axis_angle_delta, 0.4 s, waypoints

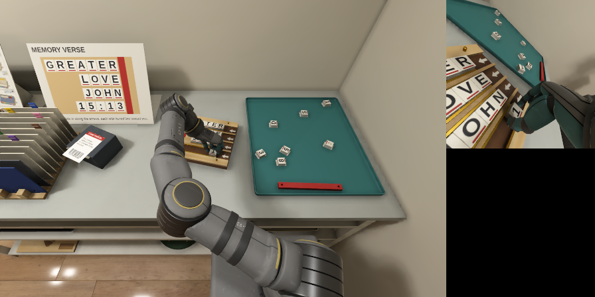R 457 193 42, 0 1 -100, -24 -97 -1, 15, tips 13 20 104, 12 58 105, 5 38 53. Base. Head 0 53. Camera 14 160 634, 61 0 -79, 0 -100 0

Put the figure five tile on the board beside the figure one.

position: 0.4 -3.7 3.6; rotation: 0.00 0.20 0.98 9.9; gripper: 3.4; thumb: 0.0 -1.2 0.0; index: 0.0 1.2 0.0; middle: 0.0 -0.1 0.6
